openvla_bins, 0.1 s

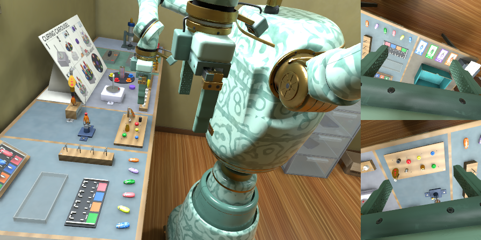R -128 -95 861, -16 84 52, 4 54 -84, 110. L 19 -26 418, -16 83 53, 18 55 -81, 110. Base. Camera 578, 16 -83 -53

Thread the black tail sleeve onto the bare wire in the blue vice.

128 128 129 128 128 128 255 128 128 128 128 128 128 255 128 128 128
